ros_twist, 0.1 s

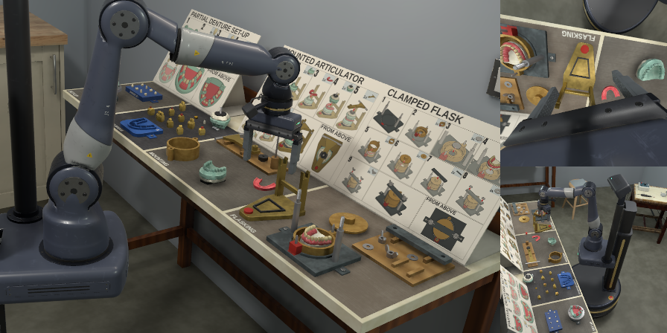R 486 -29 129, 0 -1 -100, -74 67 -1, 105. Base. Camera 77 -1269 690, 26 88 -41, 97 -24 10

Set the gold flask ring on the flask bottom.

twist: {linear: {x: -0.089, y: 0.216, z: -0.027}, angular: {x: 0.06, y: 0.05, z: 0.54}}
gripper: {position: 0.105}
cmd_vel: {linear: {x: 0.000, y: 0.000}, angular: {z: 0.00}}
